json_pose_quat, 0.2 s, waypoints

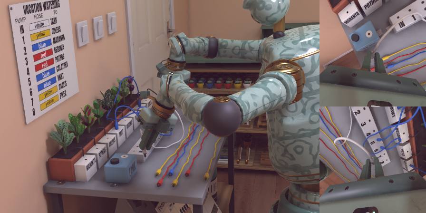R 532 -56 155, 25 -2 -97, 94 -24 25, 12. L 522 295 106, 46 1 -89, -61 -73 -32, 12. Base. Camera 106 1557 632, 26 -92 -29, -96 -26 -6
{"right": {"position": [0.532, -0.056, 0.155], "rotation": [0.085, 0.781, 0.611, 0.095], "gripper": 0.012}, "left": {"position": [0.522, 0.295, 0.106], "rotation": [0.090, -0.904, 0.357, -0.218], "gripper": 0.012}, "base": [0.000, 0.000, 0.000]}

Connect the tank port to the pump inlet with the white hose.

{"right": {"position": [0.532, 0.053, 0.168], "rotation": [-0.018, 0.836, 0.491, 0.246], "gripper": 0.000}, "left": {"position": [0.525, 0.288, 0.113], "rotation": [0.035, -0.914, 0.232, -0.332], "gripper": 0.001}}
